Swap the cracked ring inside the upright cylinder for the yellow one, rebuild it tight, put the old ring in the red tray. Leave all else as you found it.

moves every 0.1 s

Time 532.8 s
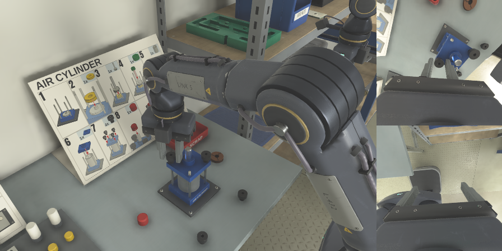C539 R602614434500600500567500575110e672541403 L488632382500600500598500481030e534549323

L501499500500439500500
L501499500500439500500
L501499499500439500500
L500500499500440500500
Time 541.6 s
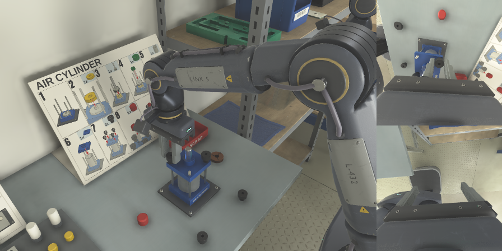C539 R602614434500600500567500575110e672541403 L488632382500600500429500570024e545547336

L501500499500561500500
L501500499500560500500
L501500499500562500500
L501500499500561500500
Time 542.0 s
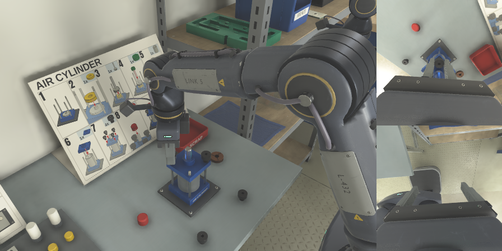C539 R602614434500600500567500575110e672541403 L488632382500600500510500599024e541547330

L501500499500562500500
L501500499500561500500
L501500499500561500500
L501500499500562500500
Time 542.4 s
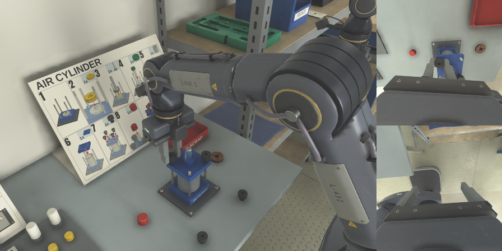C539 R602614434500600500567500575110e672541403 L488632382500600500584500554024e537548326

L501500499500562500500
L501500499500561500500
L501500499500561500500
L501500499500561500500
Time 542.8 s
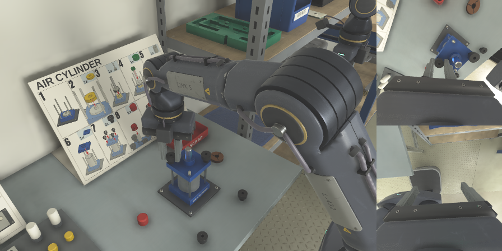C539 R602614434500600500567500575110e672541403 L488632382500600500595500468024e533550322

L501500499500561500500
L501500499500562501500
L501500499500561501500
L501500499500561500500
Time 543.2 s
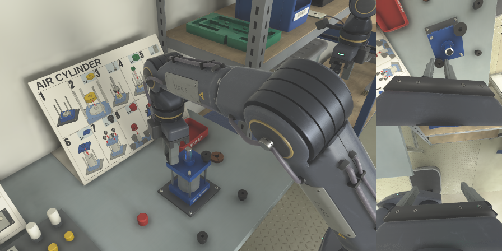C539 R602614434500600500567500575110e672541403 L488632382500600500534500406024e530551319

L501500499500561500500
L501500499500557500500
L501500499500536500500
L501500499500513500500
